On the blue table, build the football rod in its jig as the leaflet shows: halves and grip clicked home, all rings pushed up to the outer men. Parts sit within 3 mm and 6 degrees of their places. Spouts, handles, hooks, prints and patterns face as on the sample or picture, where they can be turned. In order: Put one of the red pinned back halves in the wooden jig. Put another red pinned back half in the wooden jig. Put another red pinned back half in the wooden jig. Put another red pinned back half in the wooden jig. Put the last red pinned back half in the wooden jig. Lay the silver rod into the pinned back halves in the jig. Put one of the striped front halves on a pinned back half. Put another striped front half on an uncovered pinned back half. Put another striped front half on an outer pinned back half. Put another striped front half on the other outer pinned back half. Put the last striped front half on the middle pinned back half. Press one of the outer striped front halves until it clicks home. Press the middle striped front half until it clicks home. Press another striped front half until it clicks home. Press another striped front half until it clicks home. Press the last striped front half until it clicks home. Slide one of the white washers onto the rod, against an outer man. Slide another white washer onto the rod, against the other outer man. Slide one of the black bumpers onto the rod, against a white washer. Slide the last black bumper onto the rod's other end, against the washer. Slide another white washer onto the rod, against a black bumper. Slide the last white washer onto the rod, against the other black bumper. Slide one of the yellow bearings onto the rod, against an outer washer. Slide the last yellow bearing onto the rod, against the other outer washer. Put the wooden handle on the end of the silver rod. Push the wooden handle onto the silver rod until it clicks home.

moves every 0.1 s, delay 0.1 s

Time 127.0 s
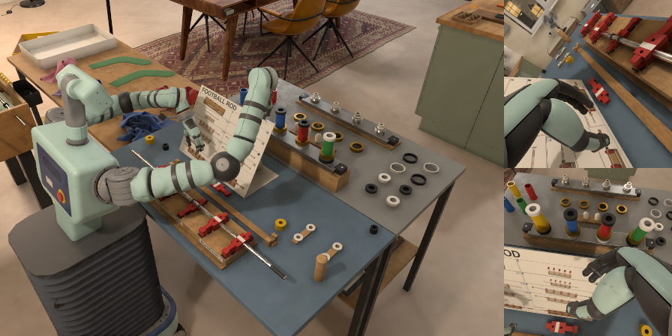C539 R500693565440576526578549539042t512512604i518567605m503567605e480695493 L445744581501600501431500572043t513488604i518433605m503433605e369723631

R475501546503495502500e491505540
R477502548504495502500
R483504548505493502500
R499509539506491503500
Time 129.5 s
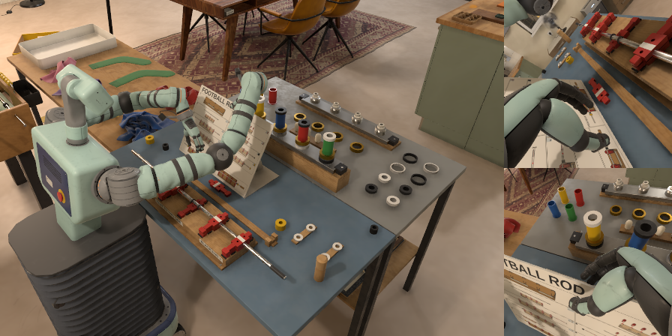C539 R486711601429567522564548560028t513518605i518559606m503559605e474709519 L445744581501600501431500572043t513488604i518433605m503433605e369723631

R496500500t500505500i500494500m500495500
R498499499t500505500i500494500m500495500
Rt500505500i500494500m500495500
Rt500505500i500494500m500495500
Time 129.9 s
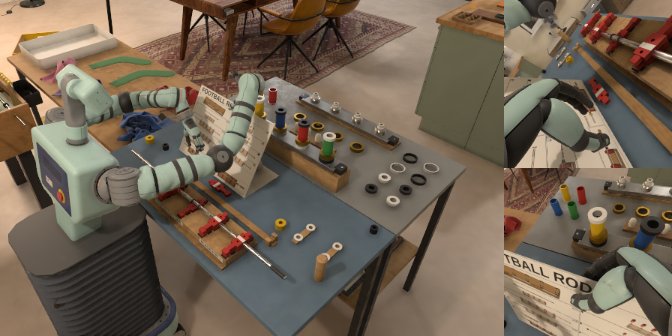C539 R484713601429567521563548560015t513524605i518551606m503552605e474710519 L445744581501600501431500572043t513488604i518433605m503433605e369723631

Rt500505500i500494500m500495500
Rt500505500i500493500m500495500
Rt500505500m500495500
Rt500505500i500497499m500495500
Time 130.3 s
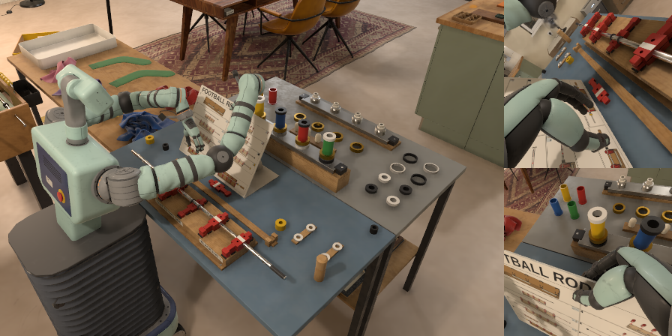C539 R484713601429567521563548560005t513529605i518546606m503547605e474710519 L445744581501600501431500572043t513488604i518433605m503433605e369723631

Ri500499499
R497497498t500505498i500495498m501499499
R493493494502500498500t501509496i499493497m501499498
R488489489504500495500t501513495i499491497m501498498
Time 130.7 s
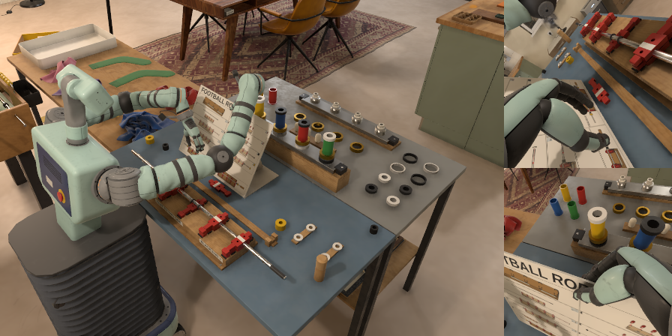C539 R484712601429567521564548560000t513530605i518542605m503543605e474711518 L445744581501600501431500572043t513488604i518433605m503433605e369723631

R485486486506500494500
R484486484506500494500i499493497
R483485483507500493500
R482485483507500493500e505508485
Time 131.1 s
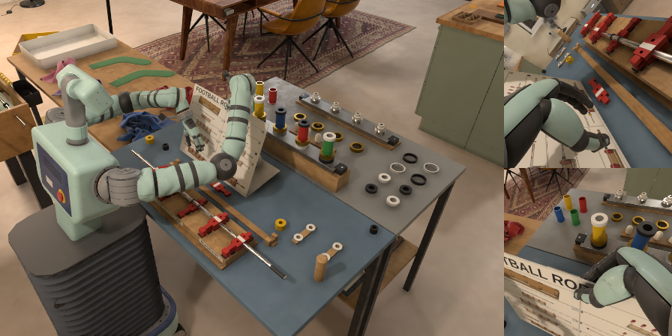C539 R479708596435571527567538563000t513531605i518542605m504543604e477713511 L445744581501600501431500572043t513488604i518433605m503433605e369723631

R480484482507500493500e504507486
R481481483506500493500
R487470488504500496500
R493461494502499498500
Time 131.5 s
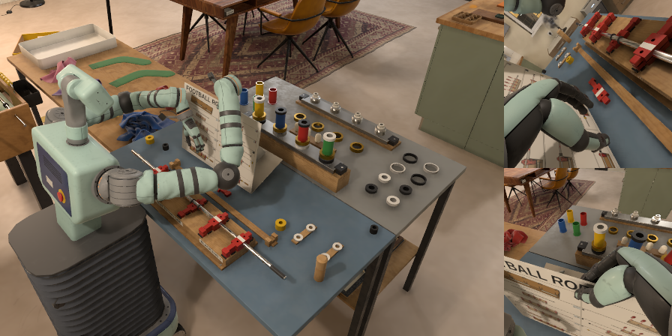C539 R471702589444575535571523566000t512532604i517542605m504544605e479715504 L445744581501600501431500572043t513488604i518433605m503433605e369723631

R496456498t503511496m500496498
R498455500e494470513
R499455500
R498457499
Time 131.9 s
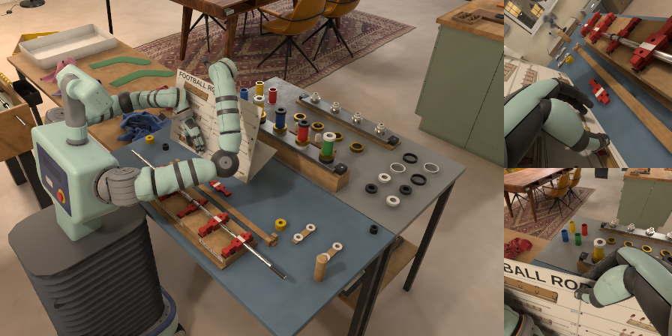C539 R470685588445575535571521567000t512532604i518542605m504544605e478702506 L445744581501600501431500572043t513488604i518433605m503433605e369723631

R498465499
R498475499
R498486499
hold
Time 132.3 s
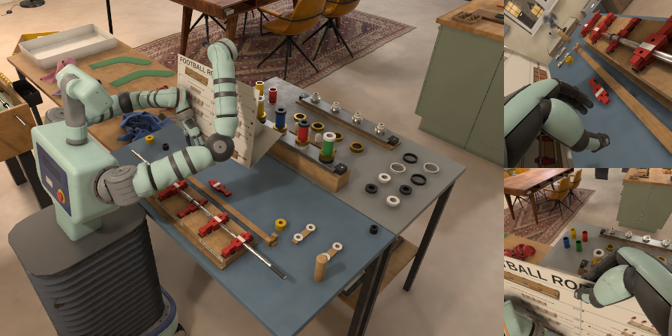C539 R470670588444575535571521567000t512532604i517542605m504544605e475690509 L445744581501600501431500572043t513488604i518433605m503433605e369723631

hold
hold
hold
hold
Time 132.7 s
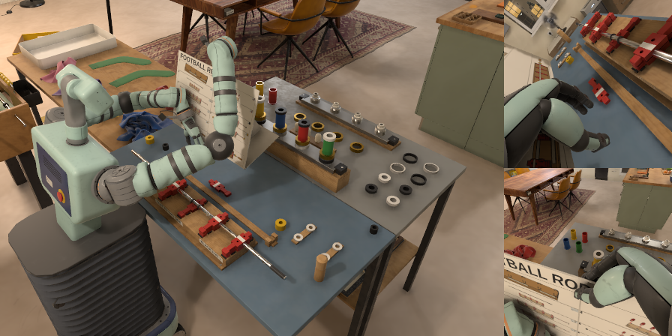C539 R470669588444575535571521567000t512532604i517542605m504544605e475689509 L445744581501600501431500572043t513488604i518433605m503433605e369723631

R498498500
hold
hold
hold
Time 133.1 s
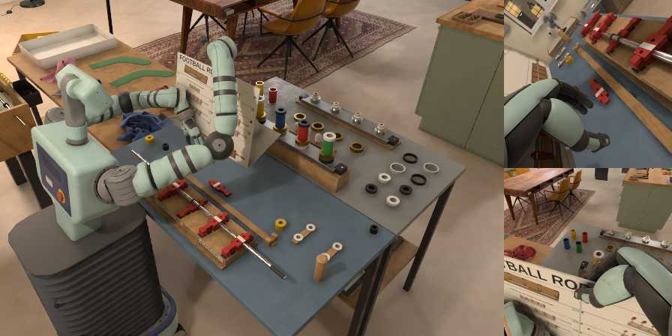C539 R470669588445575535571521567000t512532604i517542605m504544605e475689509 L445744581501600501431500572043t513488604i518433605m503433605e369723631

Le502508497
Le505521491
L499499499e508529486
Le509529483
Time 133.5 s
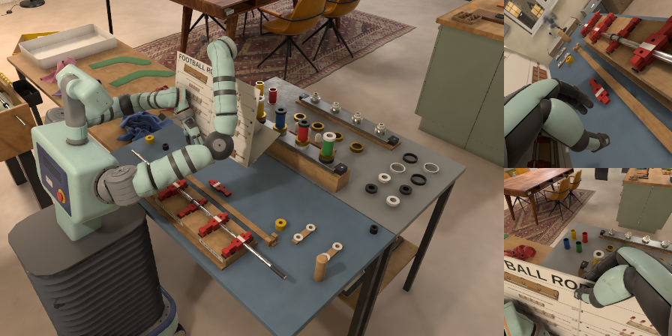C539 R470669588445575535571521567000t512532604i517542605m504544605e475689509 L445744581501600501431500572043t513488604i518433605m503433605e370727629

Le507522485
hold
hold
hold
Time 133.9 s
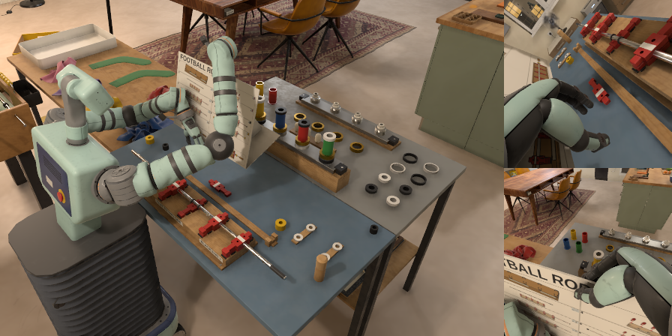C539 R470669588445575536571521567000t512532604i517542605m504544605e475689509 L445744581501600501431500572043t513488604i518433605m503433605e373736624

hold
hold
Le497489507
Le494478514
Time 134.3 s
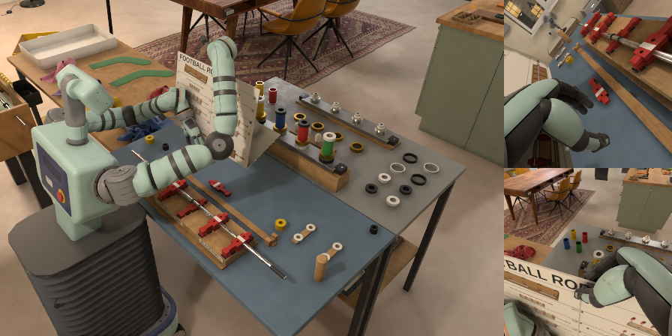C539 R470669588445575535571521567000t512532604i517542605m504544605e475689509 L445744581501600501431500572043t513488604i518433605m503433605e373736624

Le493474514
Le495482509
hold
hold
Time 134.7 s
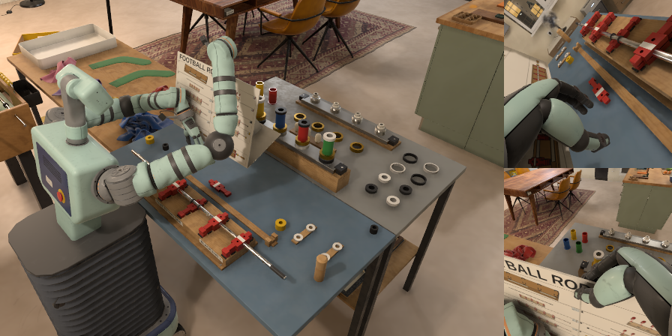C539 R470669588445575535571521567000t512532604i517542605m504544605e475689509 L445744581501600501431500572043t513488604i518433605m503433605e370726630

hold
R501496489500502500500 L492497495500497500500
R504494477500503500500 L485496489500493500500
R507493466500504500500t504511496m500496498 L478494483500490500500
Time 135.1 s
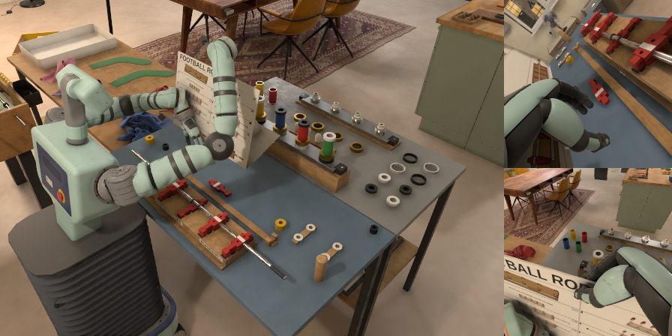C539 R470669586445575536572521566000t512532604i517542605m504544605e475689508 L444744580501600501430500571043t513488604i518433605m503433605e369726630

R510493460500505500500e507503471 L472493479500487500500
R510493458500505500500 L471493477500486500500
R510492458500505500500 L472494479499487500500
R511492458500506500500 L478495484499490500500
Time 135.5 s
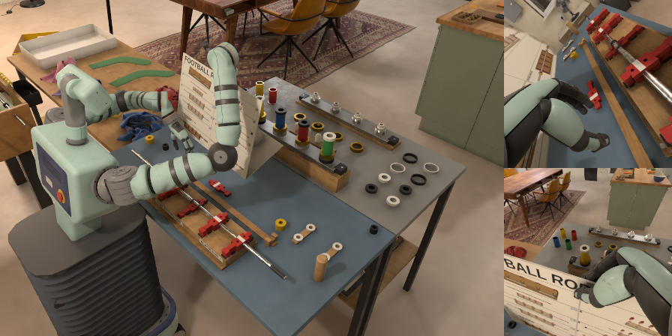C539 R475667570448575540577520561000t513532604i517542605m504544605e478689494 L433742572501600502418500557043t513488604i518433605m503433605e365722634

R510492458500506500500 L485496489500494501500
R510493458499505500500e498500469 L492497495500497501500
R510492459499505500500
R510492460500505500500
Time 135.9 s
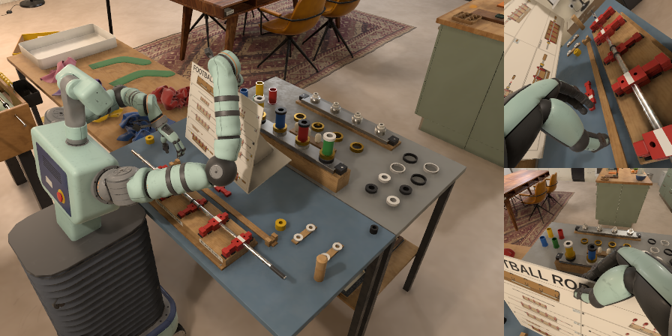C539 R480665552452575545582520554000t513531604i517542605m504543604e478689477 L426741566501600501412500548043t513488604i518433605m503433605e365718635

R510492459500505500500
R509493458499505500500
R509492458499506500500 L498499499
R510492459500506500500
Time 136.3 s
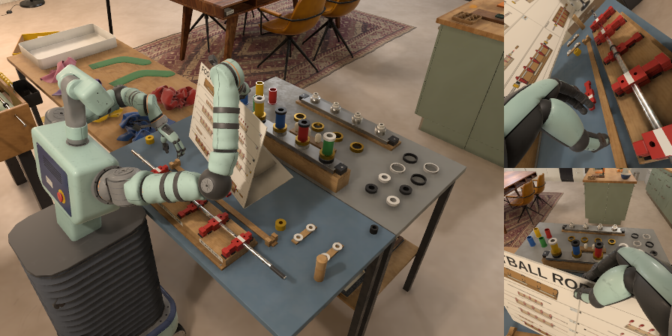C539 R485663534455575549586520547000t513532604i517542605m504543604e474687462 L426741567500600501412500548043t513488604i518433605m503433605e365718635

R509493461500505500500t502511496i500493497e489498477
R507494469499504500500e492499485
R504495478499503500500
R501497489
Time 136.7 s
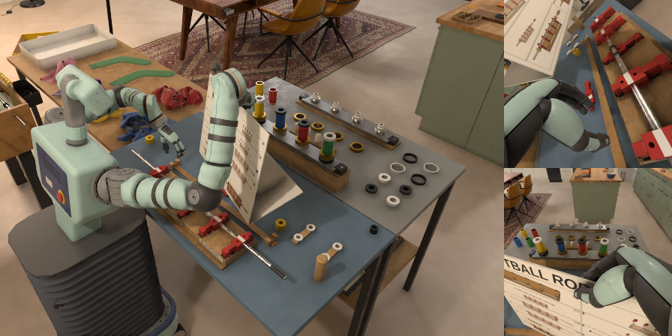C539 R490660517459575553589521540000t513532604i519543605m504543604e469686451 L426741566500600501412500548043t513488604i518433605m503433605e365718635

R499498497
hold
hold
hold
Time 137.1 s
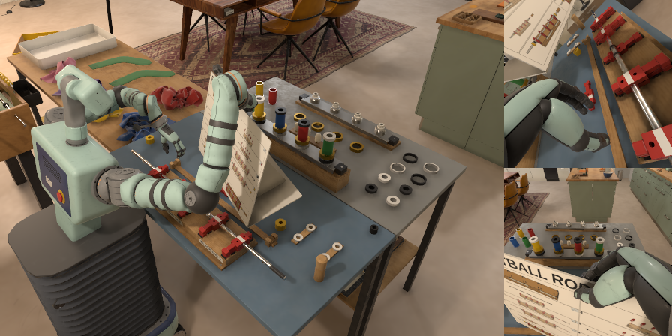C539 R491660514460575553590521539000t513532604i519542605m504543604e467686449 L426741567500600501412500548043t513488604i518433605m503433605e365718635

hold
B495496500
B486489500
B477482500
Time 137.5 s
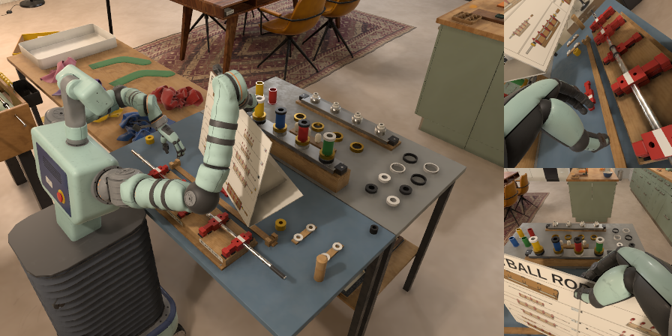C539 R491660514460575552590521539000t513532604i519542605m504543604e467686448 L426741566500600501412500548043t513488604i518433605m503433605e365718634

B468475500
B461469500
B456465500
B452463500
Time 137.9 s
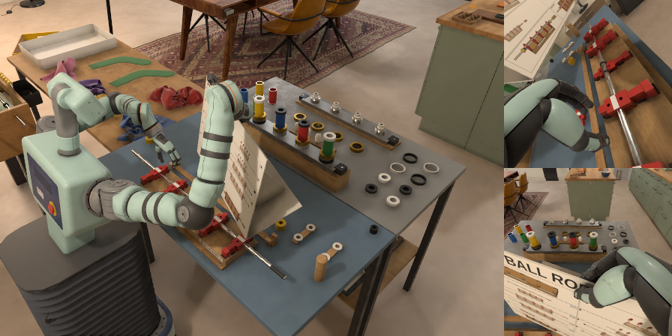C539 R488660497460575553590521539000t513532604i519542605m504544605e464686431 L423741549500600501412500548043t513488604i518433605m503433605e362718617

B450462500
B450461500
B453463500
Rt503511496m500495497 B458467500
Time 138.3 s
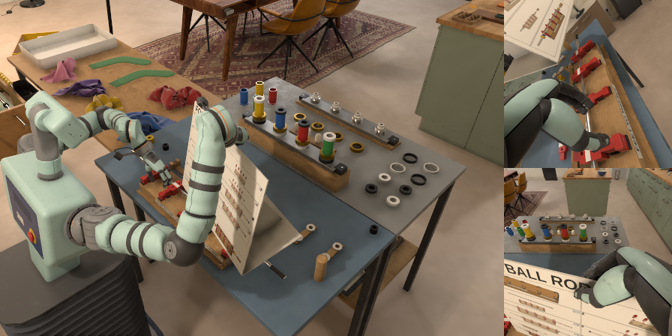C539 R484660470460575553590521539000t513532604i519542605m504543604e461686404 L420741522500600501412500548043t513488604i518433605m503433605e358718590

B463471500
B471477500
B479484500
B489492500
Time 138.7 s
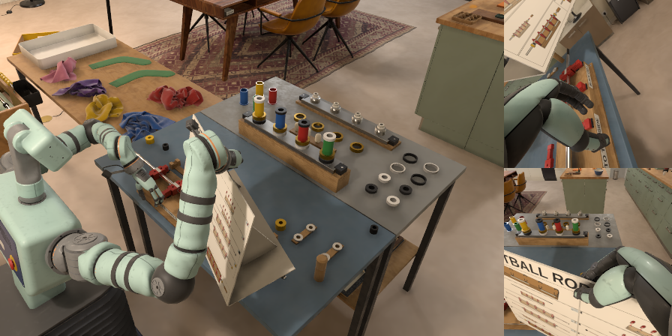C539 R481660448460575553590521539000t513532604i519542605m504543604e458686384 L417741501500600501412499548043t513488604i518433605m503433605e354719570

hold
hold
hold
hold
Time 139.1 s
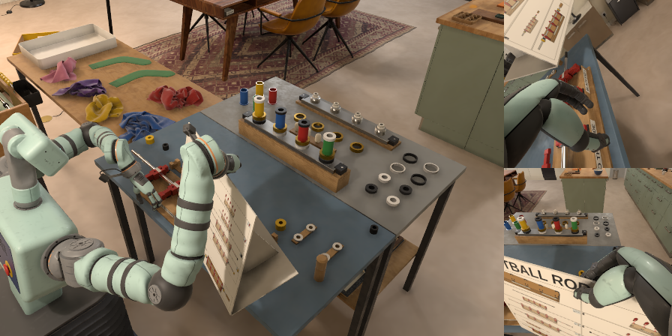C539 R480660446460575552590521539000t513531604i519542605m504543604e458686381 L416741498500600501412500548043t513488604i518433605m503433605e354719566

hold
R497497496
hold
hold
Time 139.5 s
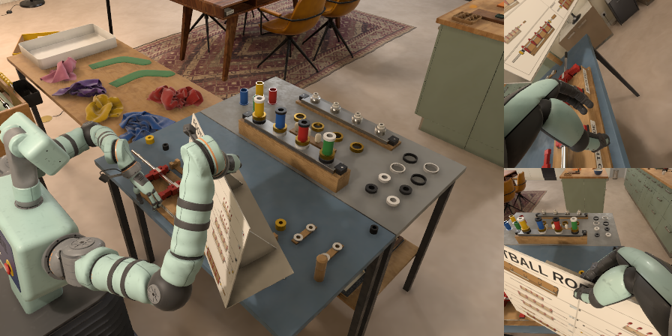C539 R480660445460575553590521539000t513531604i519542605m504543604e457686380 L416741497500600501412499548043t513488604i518433605m503433605e354718566

R500498506 L504500507500497500500
R502498508 L510500512500493500500
R501498505 L517500518500488500500
L522501523500485499500
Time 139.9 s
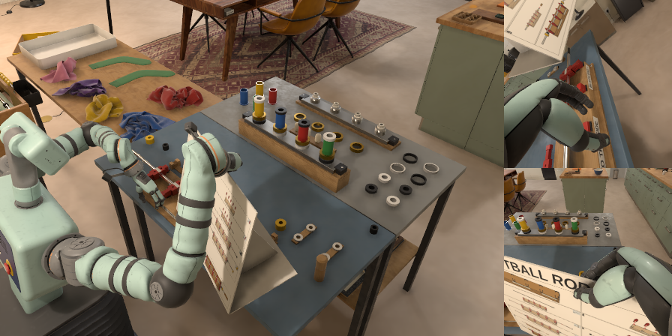C539 R481660448460575552590521539000t513531604i519542605m504543604e458686382 L418741500500600501410499543043t513488604i518433605m503433605e354718566

L524501525500483499500
L524502526500482499500
L524502527500482499500
L524501527501482499500e508502495
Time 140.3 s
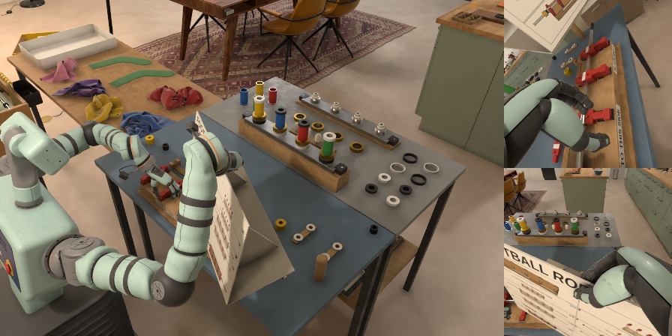C539 R481660448460575553590521539000t513531604i519542605m504543604e458686382 L429743511500600500402500520043t513488604i518433605m503433605e355717566

L524501526501482499500
L524502525500483499500
L524502526500483499500
L524501526500482499500
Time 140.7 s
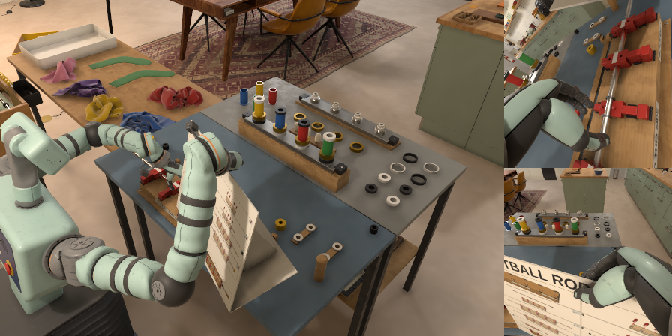C539 R481660448460575553590521539000t513531604i519542605m504543604e458686382 L441744523500600500400500493043t513488604i518433605m503433605e358717564

L524501526501482499500
L524502525501483499500
L523503525500483499500
L522505524500483499500
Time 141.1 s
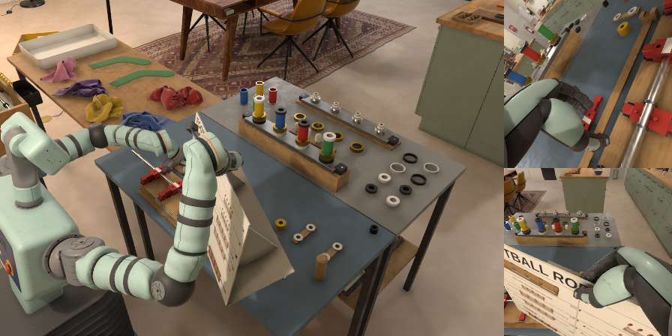C539 R481660448460575553590521539000t513531604i519542605m504543604e458686382 L452745534500600500406500467043t513488604i518433605m503433605e364715559

L522507523501484499500
L521508522501485499500
L520512521500486499500
L518516519500487499500
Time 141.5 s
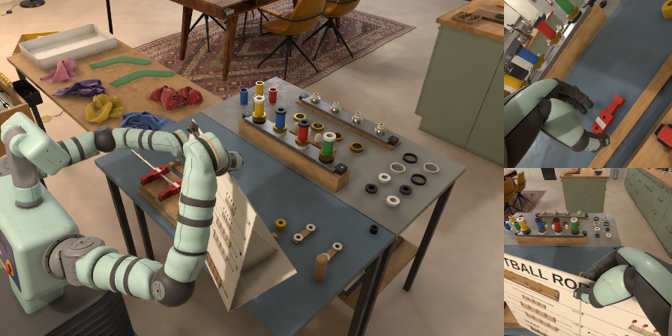C539 R481660448460575553590521539000t513531604i519542605m504543604e458686382 L464750546499600500418499443043t513488604i518433605m503433605e373715550

L514520516501490499500
L510523512501492499500
L506522507501495499500
L502517503
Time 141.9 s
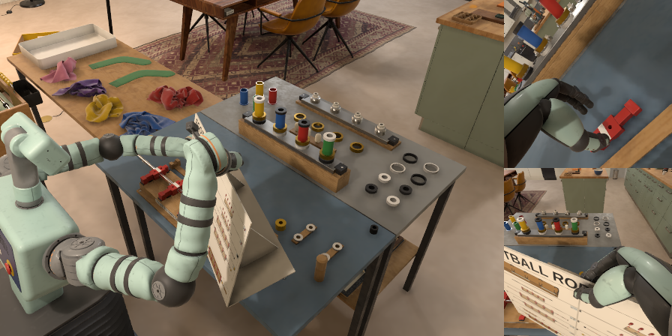C539 R481660448460575553590521539000t513531604i519542605m504543604e458686382 L470758552499600500426499432043t513488604i518433605m503433605e377718544

L499509501
hold
hold
hold
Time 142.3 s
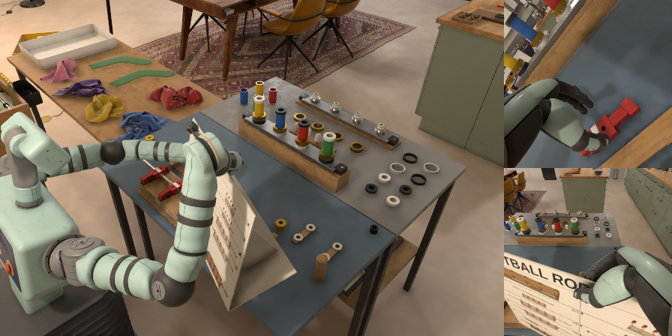C539 R481660448460575553590521539000t513531604i519542605m504543604e458686382 L471764553500600500427500431043t513488604i518433605m503433605e378720542

hold
hold
L497498499
hold
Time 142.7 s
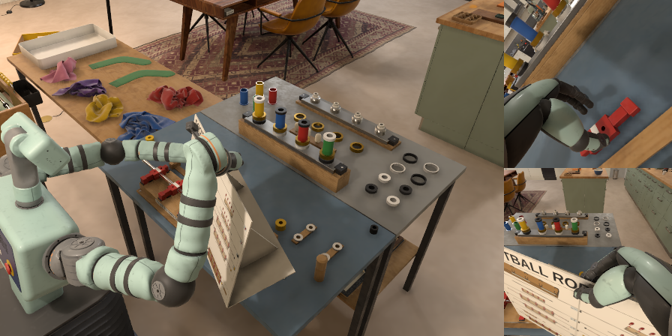C539 R481660448460575553590521539000t513531604i519542605m504543604e458686382 L471764553500600500427500431043t513488604i518433605m503433605e378720542

hold
hold
L498501499499499500500
L498505498
